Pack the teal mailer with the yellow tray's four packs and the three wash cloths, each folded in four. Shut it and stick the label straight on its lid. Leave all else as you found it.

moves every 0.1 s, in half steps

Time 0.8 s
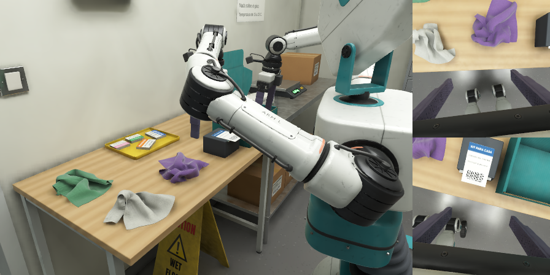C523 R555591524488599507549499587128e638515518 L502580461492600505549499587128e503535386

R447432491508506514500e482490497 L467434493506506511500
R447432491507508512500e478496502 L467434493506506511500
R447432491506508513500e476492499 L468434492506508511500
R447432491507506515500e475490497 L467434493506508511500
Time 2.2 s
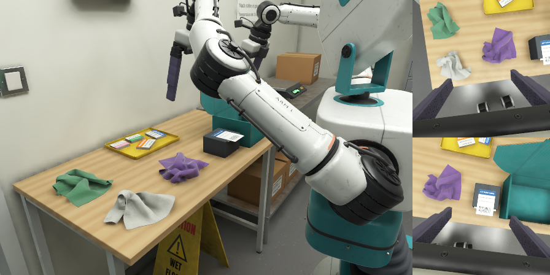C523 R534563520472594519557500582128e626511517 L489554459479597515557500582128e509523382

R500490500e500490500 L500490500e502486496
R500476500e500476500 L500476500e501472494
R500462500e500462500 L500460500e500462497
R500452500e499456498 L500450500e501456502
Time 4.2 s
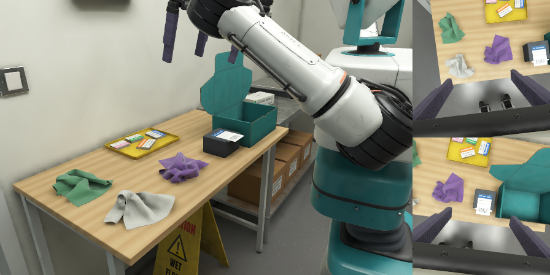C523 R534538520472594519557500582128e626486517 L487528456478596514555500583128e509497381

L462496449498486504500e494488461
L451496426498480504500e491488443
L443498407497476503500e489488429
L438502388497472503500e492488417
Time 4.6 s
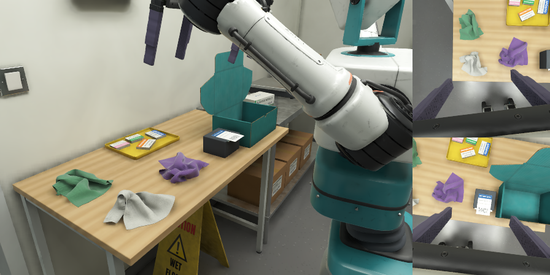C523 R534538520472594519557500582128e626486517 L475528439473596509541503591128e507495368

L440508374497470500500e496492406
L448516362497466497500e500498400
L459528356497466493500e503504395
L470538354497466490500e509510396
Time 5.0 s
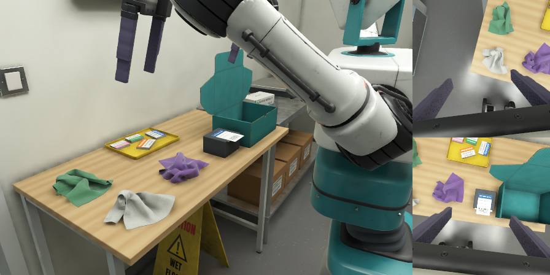C523 R534538520472594519557500582128e626486517 L464533408475597501517504598128e506495346

L484548359500466487500e514518396
L497554369500470484500e518526401
L511558383501474482500e520530413
L521560401502476480500e520530425
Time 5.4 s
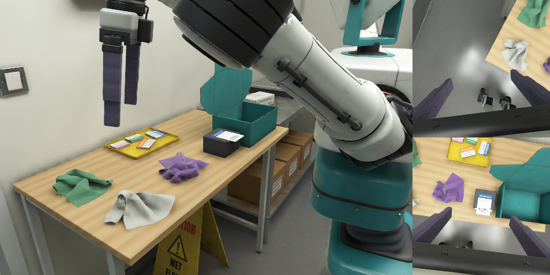C523 R534538520472594519557500582128e626486517 L464545381488599498495502600128e509500323

L524556422503480482500e520532435
L525548439503484485500e517528448
L522538457503488488500e513524462
L517526473501492492500e508518475
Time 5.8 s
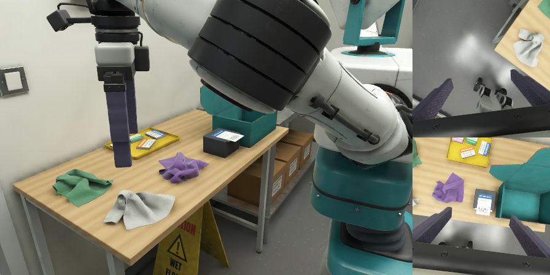C523 R534538520472594519557500582128e626486517 L469555369498600500485500599128e513507311

L510514487501496494500e504508489
hold
hold
hold
B500500497
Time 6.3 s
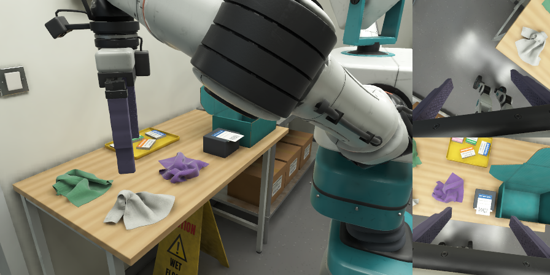C523 R534538520472594519557500582128e626486517 L470556367500600500483500599128e514508309

B500500489
B500500479
R501500502 B500500470
L500500503 B500500461
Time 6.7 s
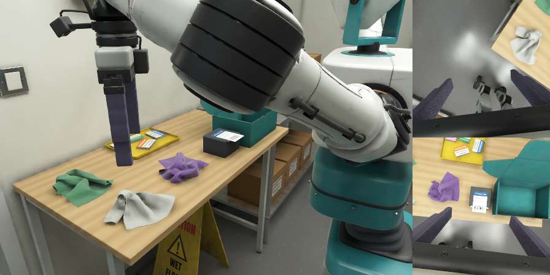C523 R541538524473594521562500579128e633486515 L468556375500600500489500599128e508508315

B500500452
R501500502 B500500445
B500500439
B500500433
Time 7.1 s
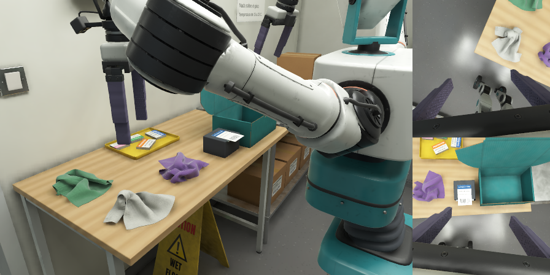C523 R558538532476594524572500569128e651486509 L465556395500600500503500600128e495508332

L501500502 B500500428
R503500500500502500500 B500500424
B500500422
B500500421
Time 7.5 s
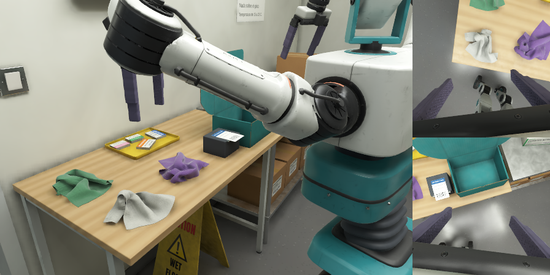C523 R593538539483594530588500548128e674486495 L468556430500600500528500596128e481508359

B500500421
B500500422
B500500425
B500500428
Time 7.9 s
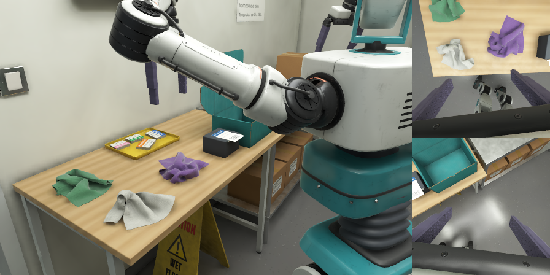C523 R625538538491594533597500526128e694486476 L478556462500600500550500586128e474508389

B500500433
B500500439
R497500500 B500500447
B500500454
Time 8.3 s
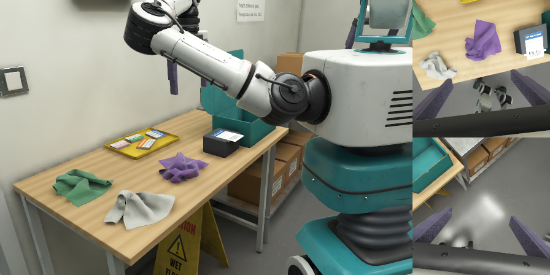C523 R650538531497594534600500507128e706486457 L491556485500600500566500575128e474508414

B500500462
L499500498 B500500471
B500500481
R498500501 L497500500 B500500491
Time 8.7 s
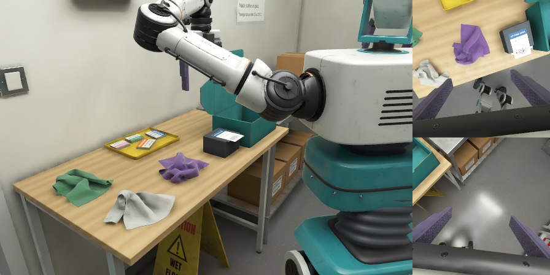C523 R662538526500594534600500498128e710486447 L499556495500600500573500569128e475508426

L497500500 B504500498
R497500500 B514500500
B528500500
R498504507499498498500 L499502506 B541500500
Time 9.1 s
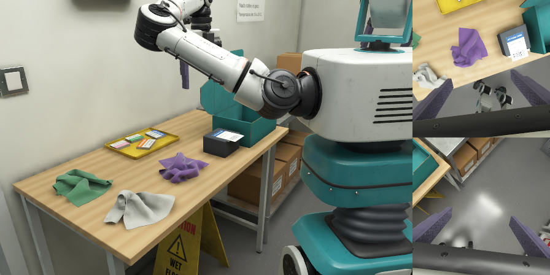C523 R662538529501594535600500497128e709486453 L499556498500600500573500568128e474508433

R499504508 B551500500
R501502504500500500500 B557500500
B560500500
R500500500 B559500500
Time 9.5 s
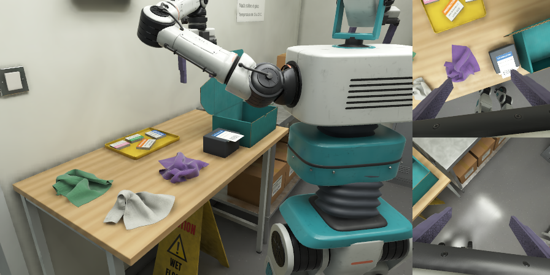C523 R658538556501594535600500498128e706486477 L495556525500600500573500568128e471508457

B554500499
B546500499
B535500500
B522500500
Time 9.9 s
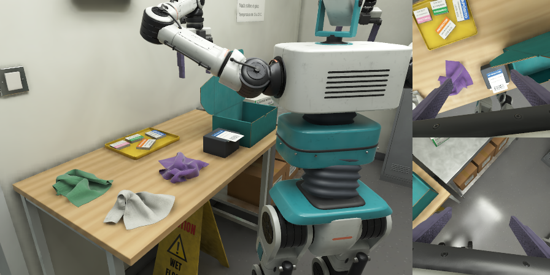C523 R655539578501594534600500498128e703486498 L492557547500600500573500568128e468508478

B509500501
B505500509
B511500524
R497500503 L497502500 B521501540
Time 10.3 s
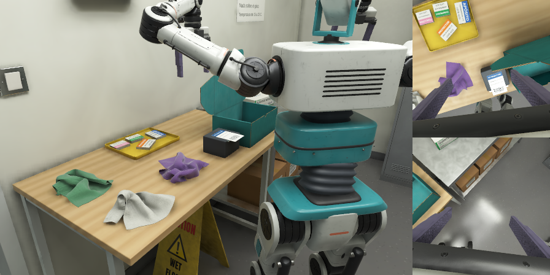C523 R651538582500594535600500501128e701486506 L489556546500600500571500571128e466508478

B530501553
B535502562
R498500501 B537502566
B536502565
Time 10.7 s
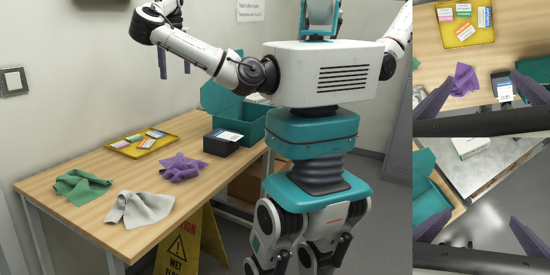C523 R627538602494594534599500516128e687486538 L473556541500600500559500581128e461508468

L499500498 B533502560
B527502551
B520501537
L502498499 B511500520
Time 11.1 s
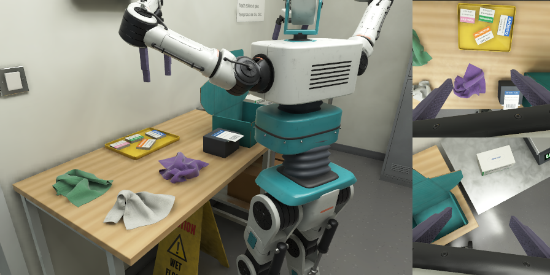C523 R598539619489594532594500533128e670486563 L457557532500600500544500590128e458508458

R506498498
L504498502
hold
hold
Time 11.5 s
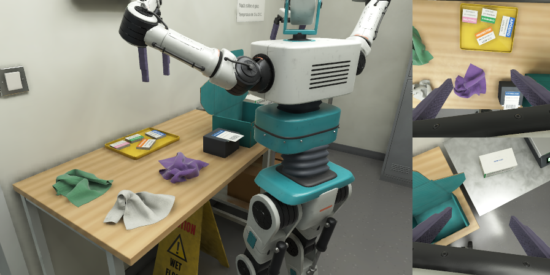C523 R595538620488594532594500535128e669486565 L456556531500600500542500591128e458508458

hold
hold
hold
L494518505500498500500
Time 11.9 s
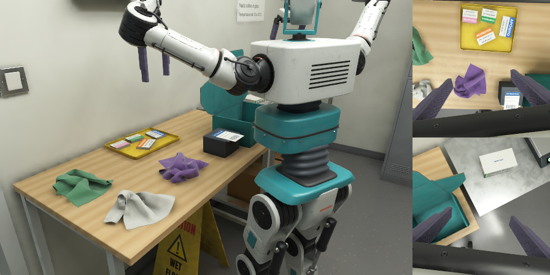C523 R595538620488594532594500535128e669486565 L456556531500600500542500591128e458508458

L487540513500494500494
L479562519500492500500
L476576524500490500491
L473584527500488500500
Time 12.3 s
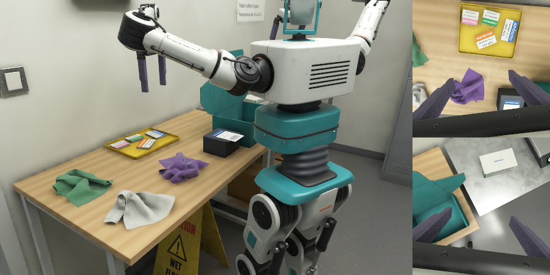C523 R595538620488594532594500535128e669486565 L452569535500600500537500593119e456512461

L473584527501488502496
L472584525501488502500
L473582527501488502496e487536526
L473582527500488500500
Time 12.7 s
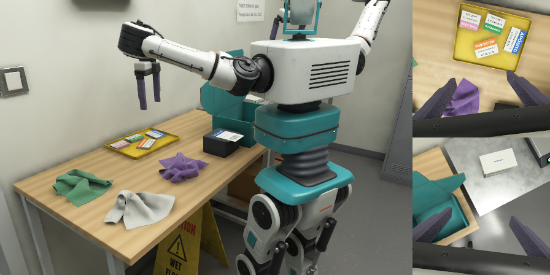C523 R595538620488594532594500535128e669486565 L446585540500600499529501596111e454518466

L473584527502488499497
L473584527503490500500
L474580526501490502500
L479564522501490502500
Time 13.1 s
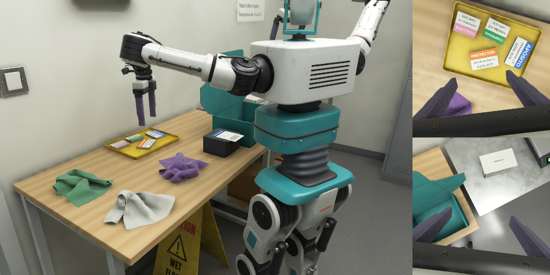C523 R595538620488594532594500535128e669486565 L440606547500600499520501598108e452525474

L484546515501494502500
L491524508501498502500
L497506503501498502497
hold
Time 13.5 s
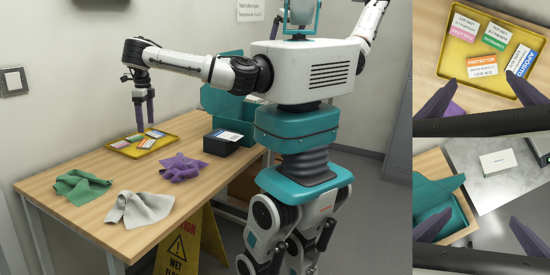C523 R595538620488594532594500535128e669486565 L438613549500600500516500599108e452528477

L502498499500500500500
L502500499499500498497
hold
hold
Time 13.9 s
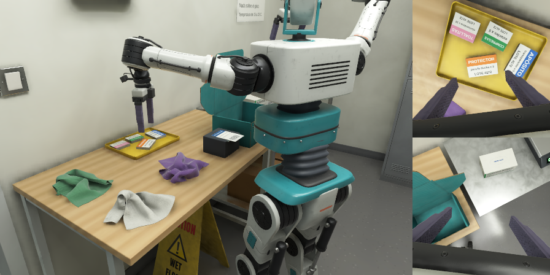C523 R595538620488594532594500535128e669486565 L438613549500600500516500599105e452528477

hold
L497514503
L494530505
L491546505
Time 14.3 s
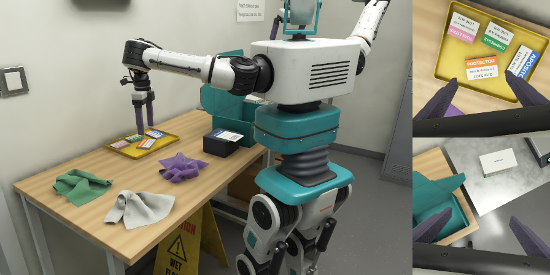C523 R595538620488594532594500535128e669486565 L437616549500600500516500599105e452529478

L489558506
L491566505
L497564503
L498552501e502516512
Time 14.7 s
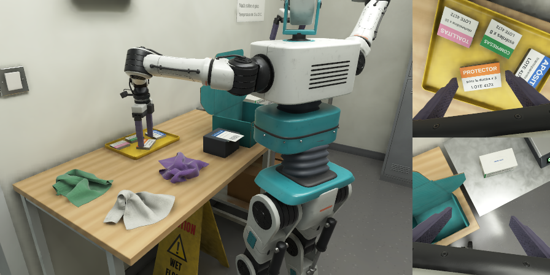C523 R595538621488594532594500535128e669486565 L436629550500600499516501599105e452535482

L498536501
L500518500
hold
hold
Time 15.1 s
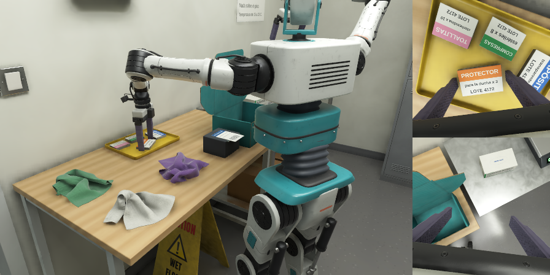C523 R595538620488594532594500535128e669486565 L435634550500600500516500599105e452537484

L500500500500500500497
hold
L500500500500500500496
hold
L499500498500500500497
hold
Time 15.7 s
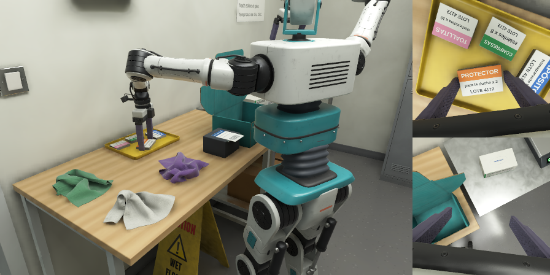C523 R595538620488594532594500535128e669486565 L435634550500600500516500599098e452537484

L500500500500500500497
hold
L500500500500500500497
hold
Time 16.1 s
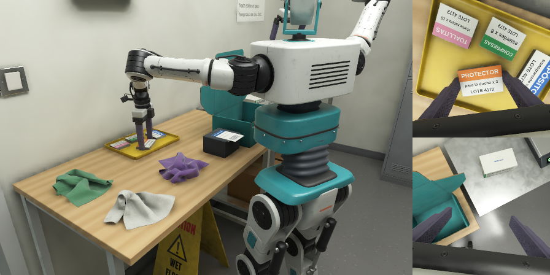C523 R595538620488594532594500535128e669486565 L435634550500600500516500599092e452537483

L500500500500500500497
hold
L500500500500500500497
hold
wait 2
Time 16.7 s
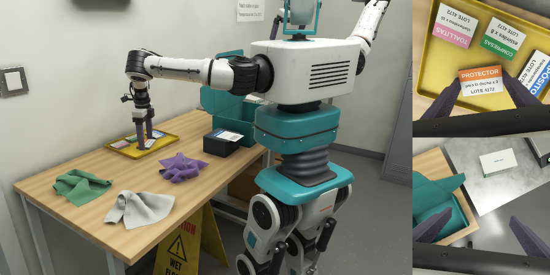C523 R595538620488594532594500535128e669486565 L435634550500600500516500599088e452537483

L500480500
L502458499
L509436495500502500500
L520424487500506500500
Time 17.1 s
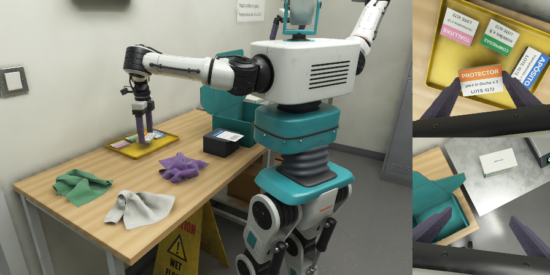C523 R595538621488594532594500535128e669486565 L437624549500600500518500598088e452534481

L538428474500510500500e499462457
L555444463500514500500
L566454457500516500500
L569460455499516498500
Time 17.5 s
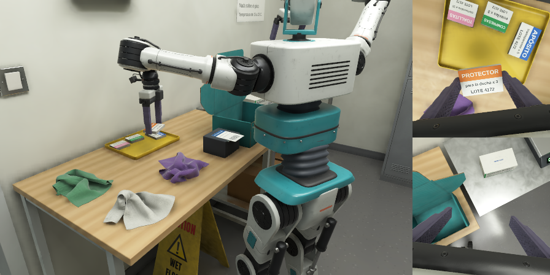C523 R595538620488594532594500535128e669486565 L449611541499600501528499596088e452527469

L569462455499516498500
L569464455499516498500
L573464457499516498500
L576468460499516498500e505494471
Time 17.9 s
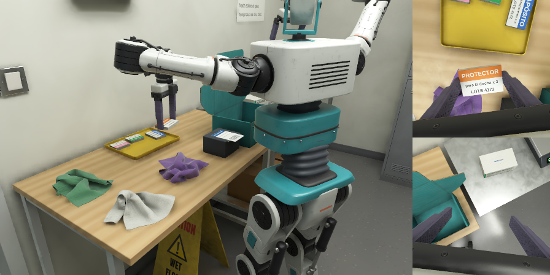C523 R595538620488594532594500535128e669486565 L465603531499600501540499592088e452527458

L581474466499516498500e505488483
L584478471499516498500
L585482475499514498500
L586484480499512498500
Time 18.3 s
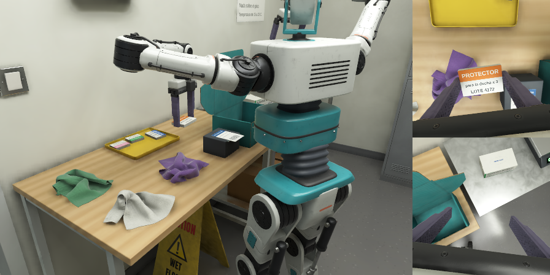C523 R595538620488594532594500535128e669486565 L483599525499600501550500587088e453525455

L590486487499512498500
L590490497499512498500
L588494514499508498500e511456571
L583496530499506498500e519452590
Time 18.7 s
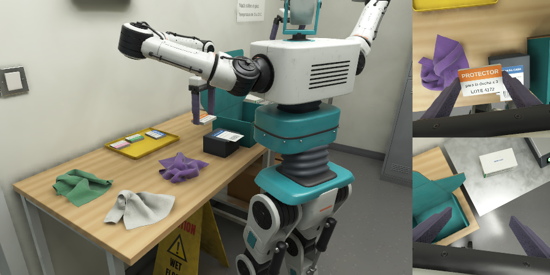C523 R595538620488594532594500535128e669486565 L502597525499600500556501583088e454518467

L578500545e525458601
L575502555e530468604
L572504560e534478601
L568504563e542482594
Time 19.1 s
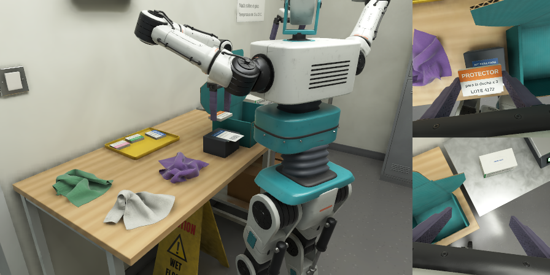C523 R595538620488594532594500535128e669486565 L519597537499600499557501582088e461510490

L562504568e544488587
L558502572e547494581
L551502577e546502573
L547504581e547506568
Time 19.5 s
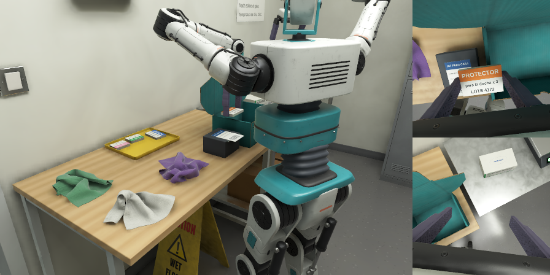C523 R595538620488594532594500535128e669486565 L531598553499600499557501582088e473508508

L544506580e549510564
L543508579e549514558
L538522572e545522553
L527536563e538530547
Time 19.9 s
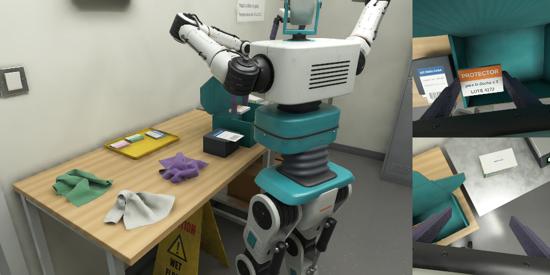C523 R595538620488594532594500535128e669486565 L540600567500600499557501582088e484512522

L511544540e521528529
L500542516
L497526503
L497508500
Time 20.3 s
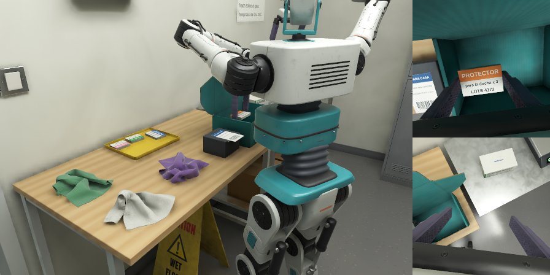C523 R595538620488594532594500535128e669486565 L541609573500600500557501582088e487517527

hold
hold
L497514500
L497532500
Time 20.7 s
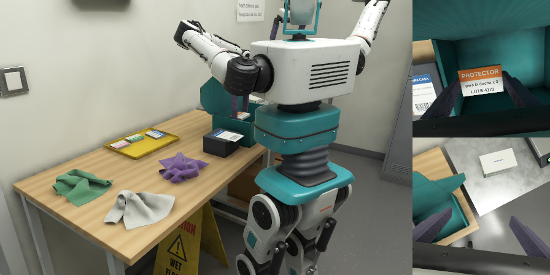C523 R595538620488594532594500535128e669486565 L541611573500600500557500582088e487517527

L496550501
L494560502
L496566501e503534513
L496566501e504530512
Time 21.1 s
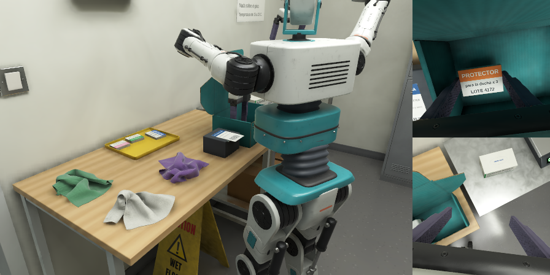C523 R595538620488594532594500535128e669486565 L540623573500600500557500582088e487524529

L497556503e506526511
L498542501
L498530501
L498520501
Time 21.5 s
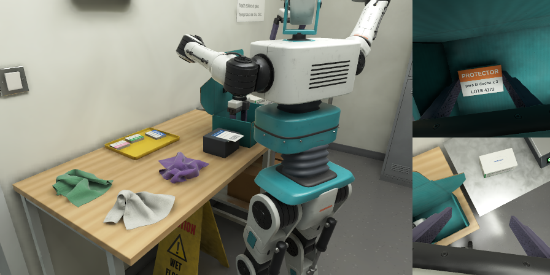C523 R595538620488594532594500535128e669486565 L539633573500600500557500582088e488530531

L500510500
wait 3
L500500500500500500515
hold
hold
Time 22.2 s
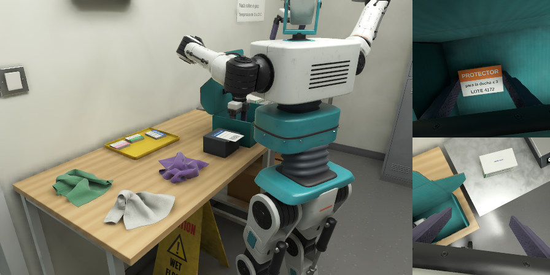C523 R595538620488594532594500535128e669486565 L539634573500600500557500582088e488531532

hold
hold
hold
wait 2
L500480500
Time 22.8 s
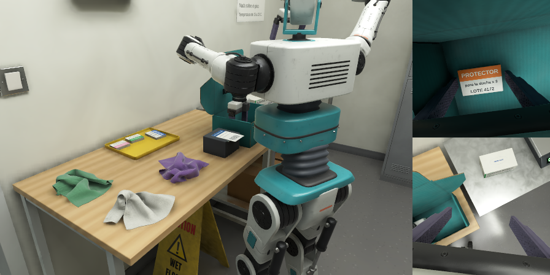C523 R595538620488594532594500535128e669486565 L539634573500600500557500582103e488531532

L502456499
L502434499
L503418497e493452482
L503410495e495450481
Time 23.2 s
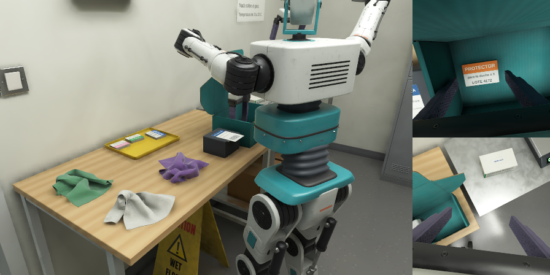C523 R595538620488594532594500535128e669486565 L540623573500600500557500582103e487523529

L501410492e494448477
L492418478
L484430461
L474452442
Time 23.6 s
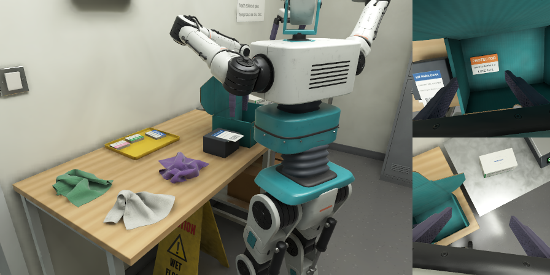C523 R595538621488594532594500535128e669486565 L538602568500600500557500582103e483512522

L464474426
L459488420
L459494420e452486434
L455496421499502498500e454490427
